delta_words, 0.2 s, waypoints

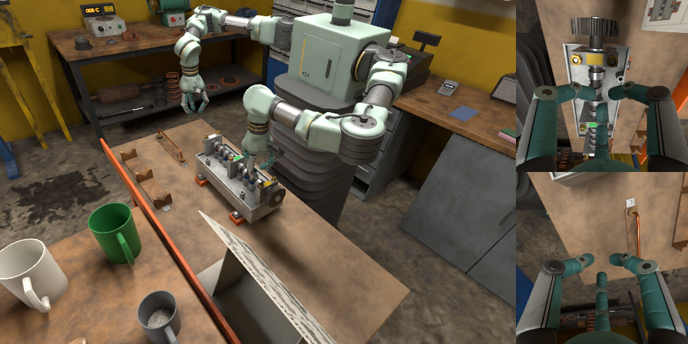R -232 574 1048, 0 100 0, -100 0 9, 27, tips 0 -22 147, 18 11 147, -19 10 147. L 23 581 689, 1 100 0, -31 0 -95, 21, tips 0 19 132, 16 -9 132, -16 -9 132. Base. Camera 780, 3 65 76, 100 -5 0

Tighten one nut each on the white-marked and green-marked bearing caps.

R right 31 up 6 near 70 ccw 12 open 1t500500500i500500500m500500500 L left 2 down 2 away 5 tipaway 0 open 1t500499499i500500500m500500499 B500500500
